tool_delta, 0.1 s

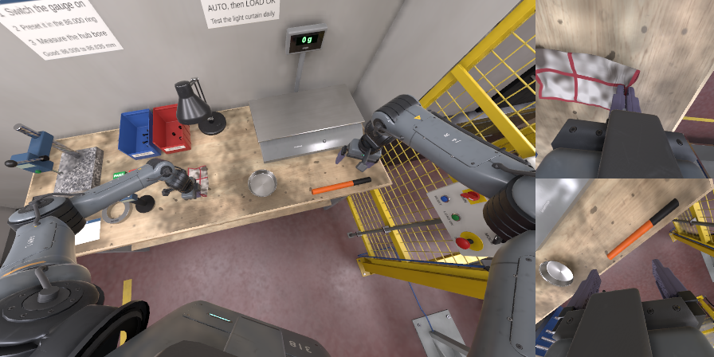R 329 634 312, 0 100 0, 96 0 -28, 94. L -354 863 251, 0 100 1, 15 1 -99, 6. Base. Camera 902, 0 93 36, 100 0 0

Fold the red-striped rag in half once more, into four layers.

R500500500 L499509486499500500499 B500500500
